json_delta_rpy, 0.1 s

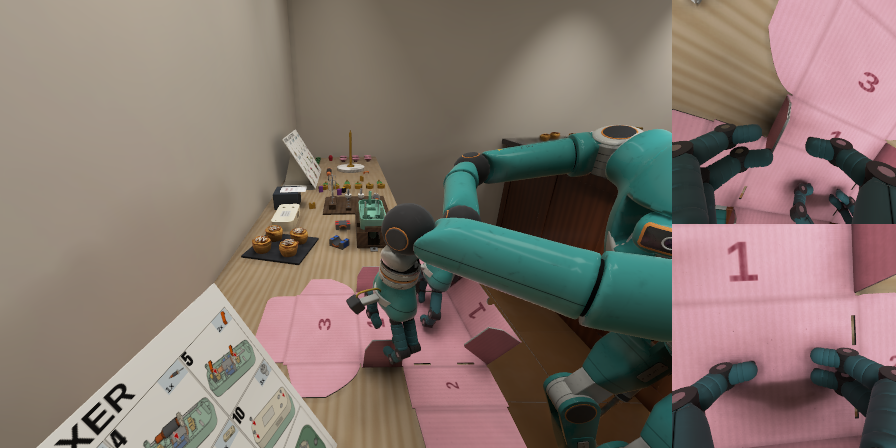R 561 -32 6, 26 -6 -96, 1 -100 6, 50, tips 0 -34 130, 12 33 132, -12 33 132. L 661 121 70, 9 -14 -99, 40 -90 17, 35, tips 0 29 130, 12 -28 130, -12 -17 126. Base. Camera 724 538 479, 4 -91 -40, -100 -3 -3

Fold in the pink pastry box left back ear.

{"right": {"grip": 0.45}, "left": {"grip": 0.31, "middle": {"middle_x": 0.0, "middle_y": -2.1, "middle_z": 0.2}}}
